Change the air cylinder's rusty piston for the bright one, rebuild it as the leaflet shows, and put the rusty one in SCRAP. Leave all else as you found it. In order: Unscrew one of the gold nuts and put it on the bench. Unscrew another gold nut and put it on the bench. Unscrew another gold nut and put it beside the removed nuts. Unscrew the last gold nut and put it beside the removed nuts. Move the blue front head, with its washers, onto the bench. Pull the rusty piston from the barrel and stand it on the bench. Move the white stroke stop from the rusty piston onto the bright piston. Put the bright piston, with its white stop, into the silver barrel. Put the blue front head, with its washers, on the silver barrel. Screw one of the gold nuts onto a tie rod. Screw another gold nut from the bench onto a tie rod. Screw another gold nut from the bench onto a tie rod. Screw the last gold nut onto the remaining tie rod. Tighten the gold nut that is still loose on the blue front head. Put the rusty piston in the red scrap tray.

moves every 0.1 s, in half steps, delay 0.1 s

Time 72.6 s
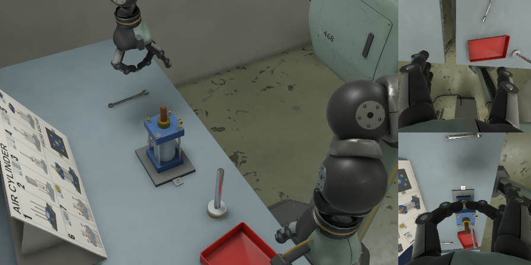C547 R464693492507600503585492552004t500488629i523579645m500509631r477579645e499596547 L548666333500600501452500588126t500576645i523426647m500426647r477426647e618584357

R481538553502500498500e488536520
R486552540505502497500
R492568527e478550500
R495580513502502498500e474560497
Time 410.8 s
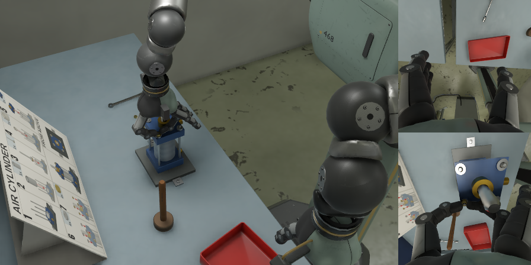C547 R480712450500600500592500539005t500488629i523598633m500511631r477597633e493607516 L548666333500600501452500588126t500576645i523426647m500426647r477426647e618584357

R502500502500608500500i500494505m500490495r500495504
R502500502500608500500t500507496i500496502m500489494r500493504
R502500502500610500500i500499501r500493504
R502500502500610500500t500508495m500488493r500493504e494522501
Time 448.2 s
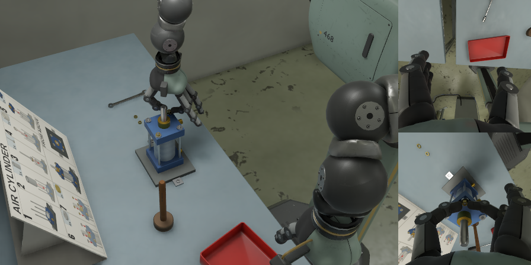C547 R486711470500600500600500492008t500487629i523580644m500512631r477581645e492609538 L548666333500600500452500588126t500576645i523426647m500426647r477426647e618585357

R502500502500446502500i500511494r500513492
Ri500516490r500516488
R502498500500498500500r500512491
Ri500511492r500507495
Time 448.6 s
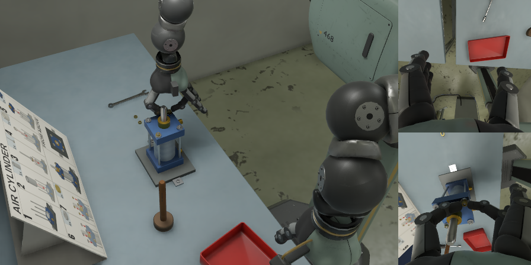C547 R486711470500600500594500534008t500487629i523590639m500512631r477591639e493607537 L548666333500600501452500588126t500576645i523426647m500426647r477426647e618584357

Rt500502500i500508494m500498500r500510492
Rt500505500m500495500
Rm500495500
Rt500504500m500500499
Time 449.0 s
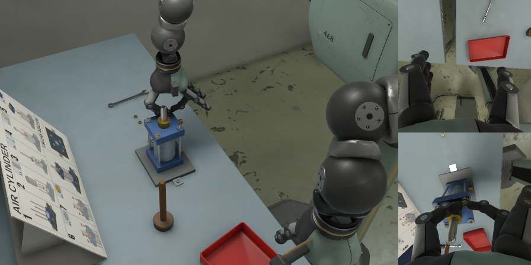C547 R486711470500600500594500534005t500488629i523602630m500511631r477601631e493607537 L548666333500600501452500588126t500576645i523426647m500426647r477426647e618584357

Rt500502498m500495497r500500499
Rt500502497i500498502m500494496r500497502
R502502502500506500500t500502497i500496503m500493496r500495504
R502500502500540500500t500503498i500496504m500493497
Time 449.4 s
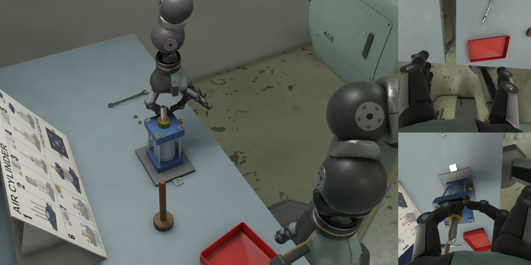C547 R486711470500600500594500534004t500489629i523602630m500511631r477601630e493607537 L548666333500600501452500588126t500576645i523426647m500426647r477426647e618584357

R502500502500578500500t500504498i500496503m500492497r500495504
R502500502500594500500t500505497i500494505r500494505e496514501
R502500502500596500500i500494505m500491496r500493505
R502500502500596500500t500506496i500494504m500491495r500493504
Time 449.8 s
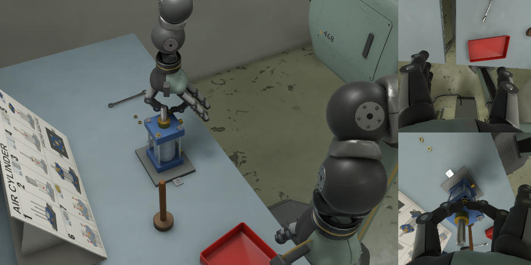C547 R486711470500600500599500485004t500489629i523597634m500510631r477595635e492609537 L548666333500600501452500588126t500576645i523426647m500426647r477426647e618585357

R502500502498596500500i500498501m500490495r500494504e495514503
R502500502498596500500t500507495i500499501m500489494r500493504
R502500502500590498500t500508495i500495503
R502500502500556498500m500488493r500493504
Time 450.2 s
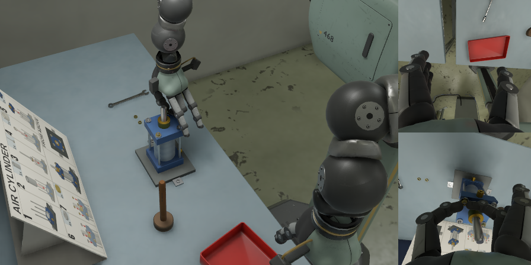C547 R486711470499600499563500423004t500488629i523592638m500510631r477587640e491612539 L548666333500600500452500588126t500576645i523426647m500426647r477426647e618584357

R502500502500520500500
Ri500496502r500495502
Ri500496502r500496502
Rt500506496m500490495r500498501
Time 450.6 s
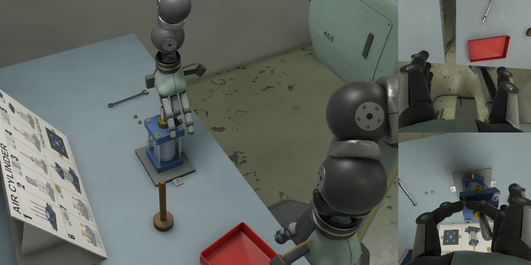C547 R486711470500600500542500409004t500489629i523585642m500510631r477580644e491614539 L548666333500600501452500588126t500576645i523426647m500426647r477426647e618584357

R502500502500498500500t500502499i500501500m500497499r500501500
R502500502500488500500t500499500i500503499m500501500r500503499
R502500502500452500500r500502499e502492490
R502500502500412500500t500498500
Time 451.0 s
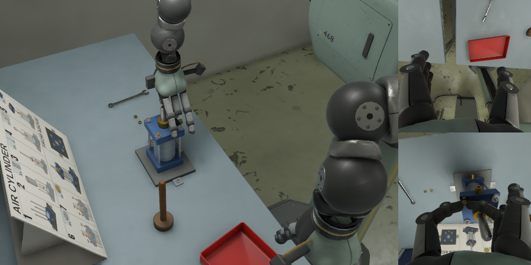C547 R486711470500600500550500414004t500488629i523586642m500510631r477581644e491614539 L548666333500600501452500588126t500576645i523426647m500426647r477426647e618584357

R502498502500394500500m500502500
R502500502498390500500m500501500e506480491
R502500502498392502500i500501499r500502499
R502498502500392502500i500505496r500507496
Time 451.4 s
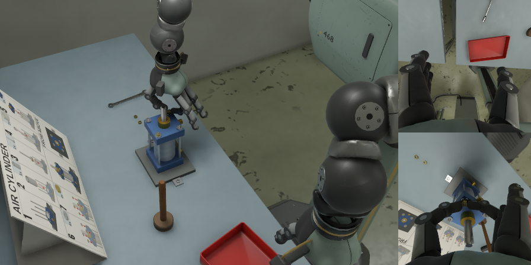C547 R486711470500600500597499475008t500487629i523586642m500512631r477581644e492610538 L548666333500600501452500588126t500576645i523426647m500426647r477426647e618585357

R502498502500390500500i500507495r500510495
R502498500500398500500i500510493r500513492
R502498502500438500500i500510492r500511492e504488493
R502498502i500508494r500508493
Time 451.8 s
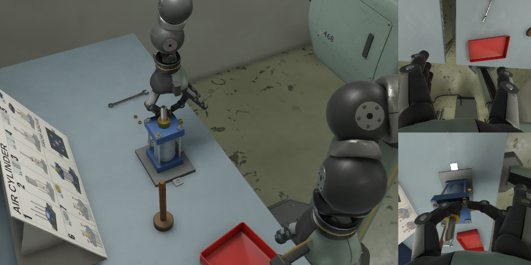C547 R486711470500600500587500549008t500487629i523595636m500512631r477594637e493607537 L548666333500600500452500588126t500576645i523426647m500426647r477426647e618585357

Ri500506495r500508493
Rr500508493
Rt500502500i500501499m500498500
Rt500505500i500502498m500495500
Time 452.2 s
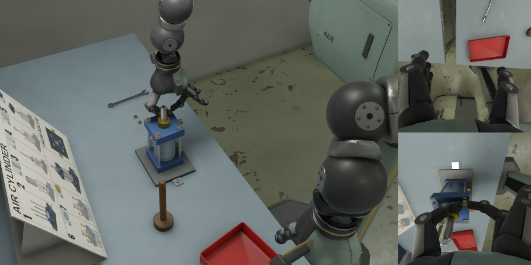C547 R486711470500600500585500552008t500487629i523600631m500512631r477597634e493606536 L548666333500600501452500588126t500576645i523426647m500426647r477426647e618585357

Rm500495500
Rt500500499m500499500
Rt500502497i500502498m500494496r500503497
Rt500505496i500499501m500491494r500501500
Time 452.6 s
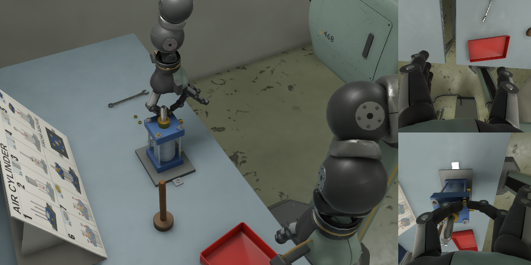C547 R486711470500600500585500552005t500488630i523600632m500511632r477598633e493606536 L548666333500600501452500588126t500576645i523426647m500426647r477426647e618585357

R502500502498506502500t500504497i500497503m500492495r500498501
R502500502500546500500t500505497i500496503r500497502
R502500502500588500500i500496503m500491495r500494504
R502500500500606500500t500506496i500496503m500490494r500493505e494516501
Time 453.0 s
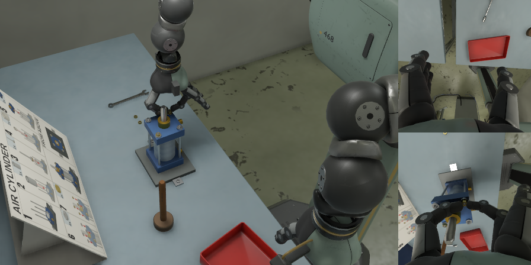C547 R486711470500600500595500530005t500488629i523596635m500511631r477596635e493607537 L548666333500600501452500588126t500576645i523426647m500426647r477426647e618585357

R502500500500610500500i500494504r500493504
R502500502500610500500t500507495i500494504m500489493r500493504
R500500502500610500500i500494504m500488493r500493504e495514503
R500500502500608498500i500494504r500494503
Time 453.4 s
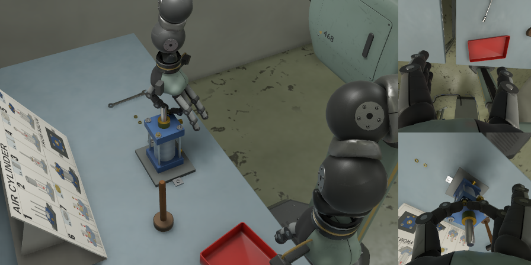C547 R486711470500600500586500450005t500488629i523590639m500511631r477587640e491611538 L548666333500600501452500588126t500576645i523426647m500426647r477426647e618585357

R502500502500602500500i500495503r500494503
R502500502500564500500r500494503
R502500502500522500500
Ri500498501
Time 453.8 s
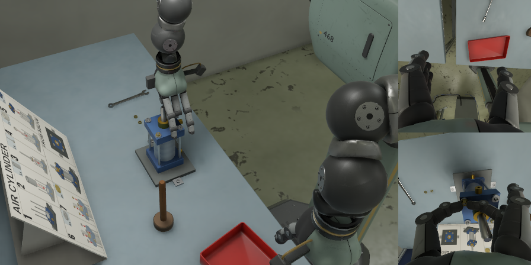C547 R486711470500600500544500410005t500488629i523584643m500511631r477580644e491614539 L548666333500600501452500588126t500576645i523426647m500426647r477426647e618585357

hold
Rt500506497m500491495
R502500502498496500500t500502499i500501500m500497498
R502500502498488500500t500499500m500501500r500501500
R502500502500458500500e502490492
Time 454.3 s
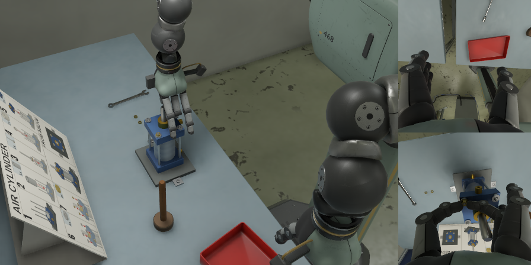C547 R486711470500600500544500410005t500488629i523584643m500511631r477578645e491614539 L548666333500600501452500588126t500576645i523426647m500426647r477426647e618585357

R502498502500424500500
R500498500500408502500t500499500i500500499
R502500500500404502500i500503498r500504498
R502498502500404500500i500511493r500513493e504484491
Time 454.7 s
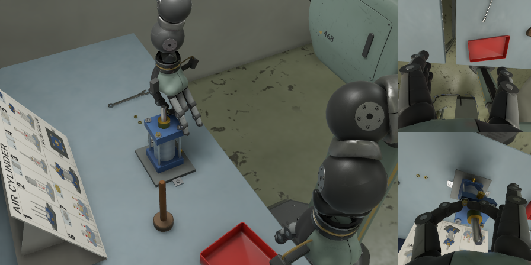C547 R486711470500600500581500442007t500487629i523584643m500512631r477580645e491612539 L548666333500600501452500588126t500576645i523426647m500426647r477426647e618584357

R502498502500404500500i500511493r500514492
R502498502500404502500i500508494r500511493
R502498502500412502500i500505496r500506495e505484495
R502498502500446500500i500504497
